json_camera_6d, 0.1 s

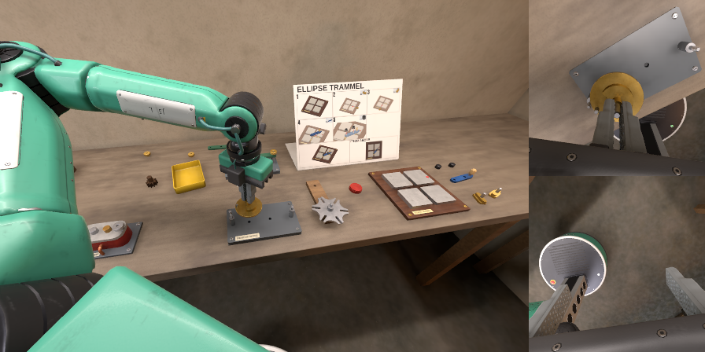R 527 57 44, 0 75 66, 91 27 -31, 110. L -40 51 493, 0 75 66, 86 34 -38, 7. Base. Head 24 41. Camera 1333, 0 -75 -66
{"right": {"position": [0.527, 0.057, 0.044], "rotation": [0.409, -0.603, 0.685, 0.913, 0.271, -0.306], "gripper": 0.110}, "left": {"position": [-0.040, 0.051, 0.493], "rotation": [0.508, -0.570, 0.646, 0.861, 0.337, -0.380], "gripper": 0.007}, "base": [0.000, 0.000, 0.000], "head": [0.421, 0.721]}

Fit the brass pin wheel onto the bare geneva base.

{"right": {"position": [0.527, 0.057, 0.043], "rotation": [0.409, -0.604, 0.684, 0.913, 0.271, -0.306], "gripper": 0.110}, "left": {"position": [-0.043, 0.057, 0.498], "rotation": [0.501, -0.572, 0.650, 0.866, 0.333, -0.374], "gripper": 0.000}, "base": [0.000, 0.000, 0.000], "head": [0.420, 0.721]}
